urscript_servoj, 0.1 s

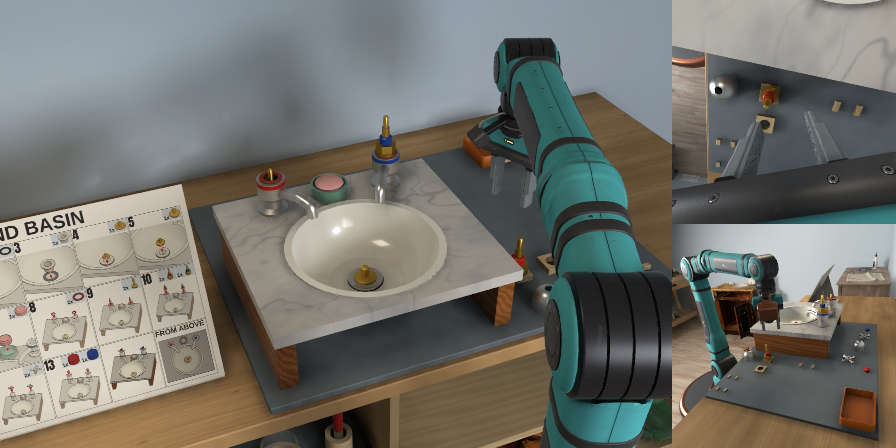R joints 16 -10 102 0 88 43, 535 -135 173, 1 0 -100, 86 52 1, 48. Camera -496 402 924, 79 -18 -58, -25 -97 -3
servoj([0.2793, -0.1763, 1.7847, 0.0058, 1.5273, 0.7472])
rq_move(145)

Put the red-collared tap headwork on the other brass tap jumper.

servoj([0.3171, -0.2050, 1.8864, -0.0047, 1.4588, 0.6175])
